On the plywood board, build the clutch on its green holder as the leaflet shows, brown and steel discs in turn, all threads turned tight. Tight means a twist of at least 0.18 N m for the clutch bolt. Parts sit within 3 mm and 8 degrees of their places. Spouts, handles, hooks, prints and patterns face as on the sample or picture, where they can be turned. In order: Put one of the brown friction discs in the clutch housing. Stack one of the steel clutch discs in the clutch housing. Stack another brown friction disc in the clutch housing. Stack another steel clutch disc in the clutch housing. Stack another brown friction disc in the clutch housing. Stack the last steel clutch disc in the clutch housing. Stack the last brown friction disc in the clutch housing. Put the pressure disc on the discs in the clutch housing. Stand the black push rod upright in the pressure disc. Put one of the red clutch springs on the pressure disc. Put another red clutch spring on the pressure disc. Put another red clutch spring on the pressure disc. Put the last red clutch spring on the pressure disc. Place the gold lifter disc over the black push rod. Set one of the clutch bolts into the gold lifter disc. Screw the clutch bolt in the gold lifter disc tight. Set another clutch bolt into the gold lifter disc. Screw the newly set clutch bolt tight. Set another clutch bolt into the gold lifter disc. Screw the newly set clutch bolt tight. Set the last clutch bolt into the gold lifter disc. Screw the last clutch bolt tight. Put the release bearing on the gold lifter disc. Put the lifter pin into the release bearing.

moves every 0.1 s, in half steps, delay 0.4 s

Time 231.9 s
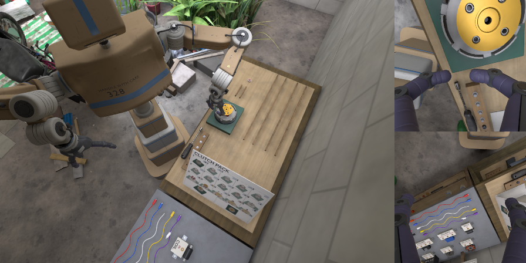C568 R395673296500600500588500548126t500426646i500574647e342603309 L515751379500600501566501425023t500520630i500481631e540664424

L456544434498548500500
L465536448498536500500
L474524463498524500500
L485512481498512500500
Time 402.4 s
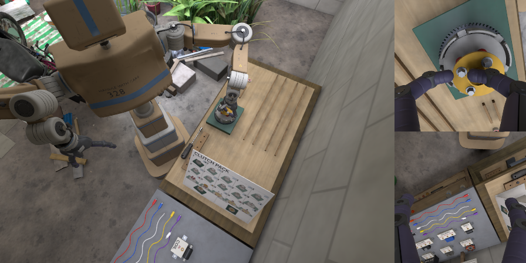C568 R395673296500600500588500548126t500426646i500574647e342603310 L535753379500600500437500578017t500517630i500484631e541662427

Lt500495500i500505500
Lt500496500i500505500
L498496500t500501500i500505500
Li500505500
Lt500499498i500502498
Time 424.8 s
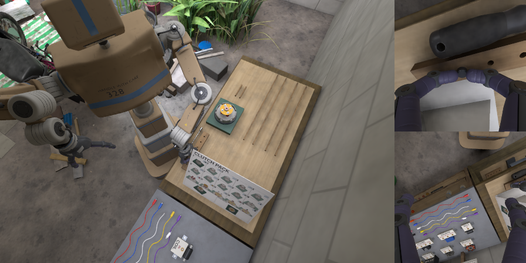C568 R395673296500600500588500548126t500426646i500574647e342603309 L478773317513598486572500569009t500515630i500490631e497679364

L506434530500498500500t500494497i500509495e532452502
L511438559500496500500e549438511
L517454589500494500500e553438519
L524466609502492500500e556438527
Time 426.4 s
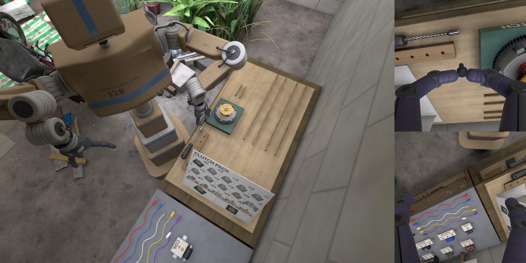C568 R395673296500600500588500548126t500426646i500574647e342603309 L502747367515598488560501580009t500515631i500490631e532650392

L580504540502494498500
L557514523
L531518512500498498500
L510510505
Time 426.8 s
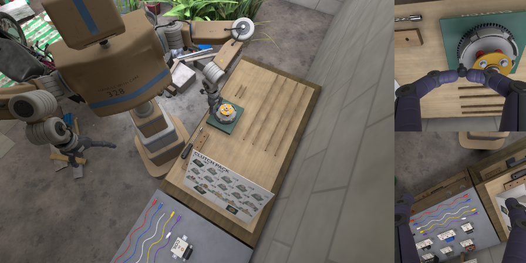C568 R395673296500600500588500548126t500426646i500574647e342603309 L520742380516598489555501584009t500515631i500490631e540649422

hold
hold
hold
hold
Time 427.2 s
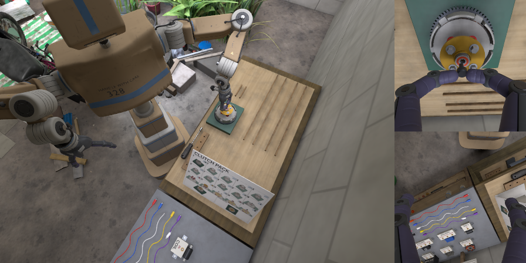C568 R395673296500600500588500548126t500426646i500574647e342603309 L532745386516598490552500585009t500515631i500490631e540652436

hold
L494498498
hold
hold
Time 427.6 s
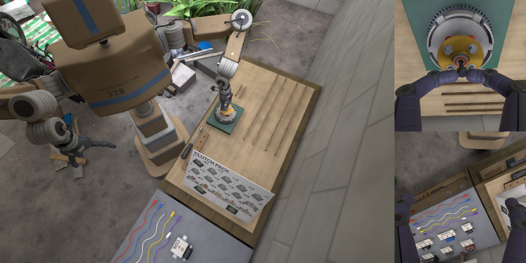C568 R395673296500600500588500548126t500426646i500574647e342603309 L533746386517598490552500585009t500515631i500490631e540653436

hold
L496500500504500496500
L496502498506500492500t500494496i500508496
L494504498506500492500
L496504500
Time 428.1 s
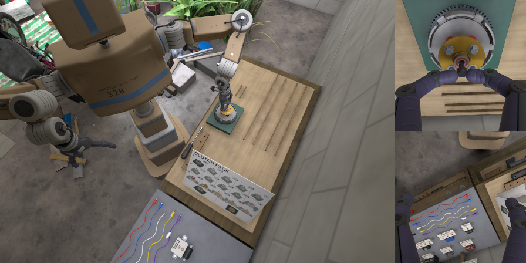C568 R395673296500600500588500548126t500426646i500574647e342603309 L533746386517598490552500585009t500515631i500490631e540653436

L496506502502500498500
L498506504
L498506502
L498504500
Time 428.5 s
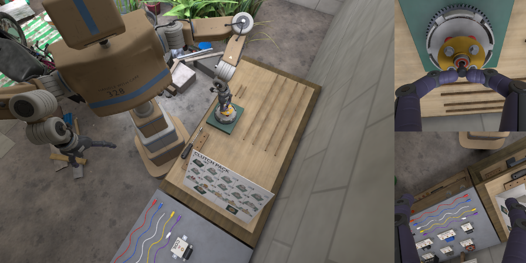C568 R395673296500600500588500548126t500426646i500574647e342603309 L532747385521598493552496585009t500515630i500490631e541652430

L496504500
L496504500
L496502502
hold
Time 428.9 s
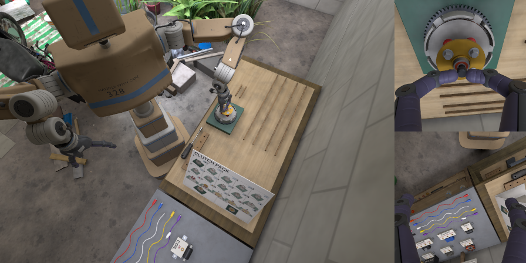C568 R395673296500600500588500548126t500426646i500574647e342603309 L532749386521597493552494585009t500515630i500490631e541653429

hold
hold
Lt500496498i500507497
Lt500499499i500502499
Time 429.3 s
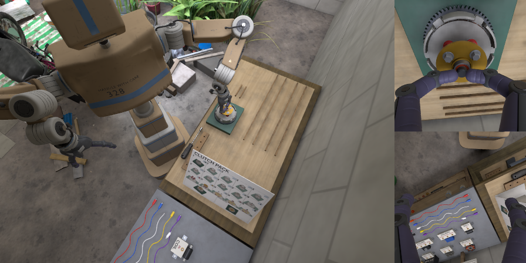C568 R395673296500600500588500548126t500426646i500574647e342603309 L532750386522597494552494585009t500515630i500490631e541654429

L498498500t500501500i500499500
Lt500503500i500496500
Lt500506500i500494500
Li500491500
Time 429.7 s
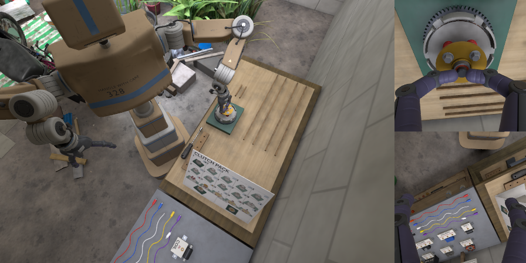C568 R395673296500600500588500548126t500426646i500574647e342603309 L532750386521597493552494585009t500515630i500490631e541654429

Lt500503500
hold
hold
hold
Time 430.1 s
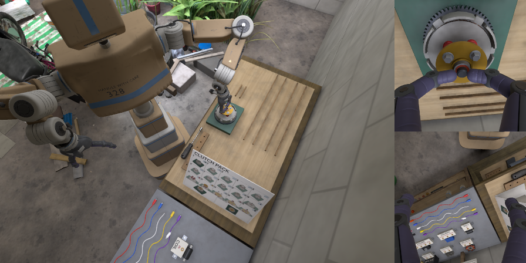C568 R395673296500600500588500548126t500426646i500574647e342603309 L532750386521597493552494585013t500517630i500488631e541654429

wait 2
L498484500t500510501i500489500
L500472500t500514506i500477514
L508458494t500521514i500474515
L523452485t500519514
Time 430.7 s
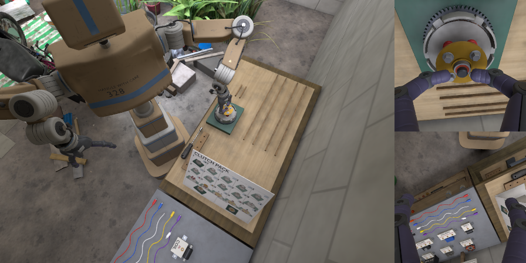C568 R395673296500600500588500548126t500426646i500574647e342603309 L532750386521597493552494585025t500521630i500480631e541654429

L548462469i500492504
L568478456
L571490452
L564492458
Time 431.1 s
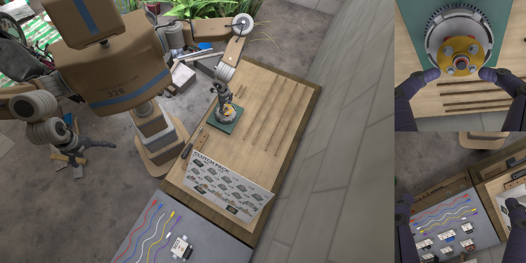C568 R395673296500600500588500548126t500426646i500574647e342603309 L533747385521597493552494585050t500532634i500465639e541652430

L544492471
L527494482e499492480
L512496491
hold
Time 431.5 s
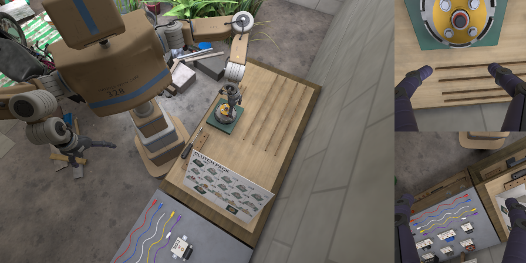C568 R395673296500600500588500548126t500426646i500574647e342603309 L546741377521598494552494585079t500548646i500452647e541650428

hold
hold
hold
hold
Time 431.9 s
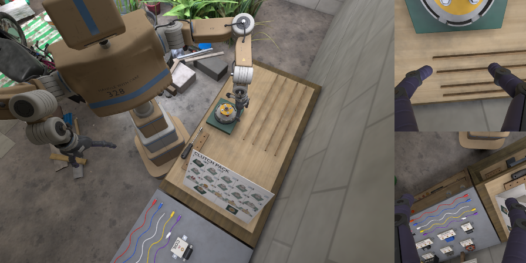C568 R395673296500600500588500548126t500426646i500574647e342603309 L553740372521598493552494585079t500548646i500452647e541649424

hold
hold
hold
hold
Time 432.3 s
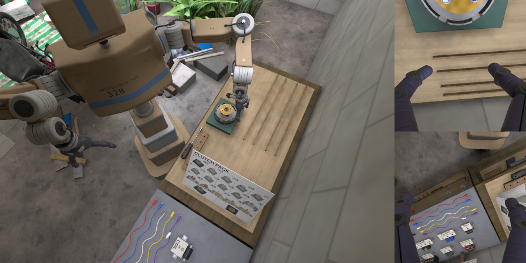C568 R395673296500600500588500548126t500426646i500574647e342603309 L553740372521597493552494585079t500548646i500452647e541649424

hold
hold
hold
hold
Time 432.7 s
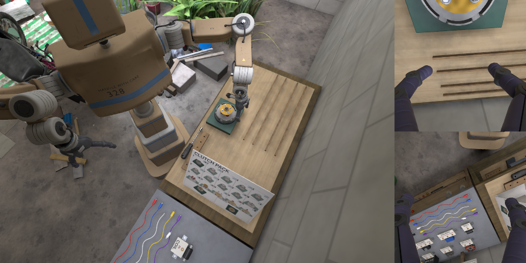C568 R395673296500600500588500548126t500426646i500574647e342603309 L553740372521597493552494585079t500548646i500452647e541649424

done
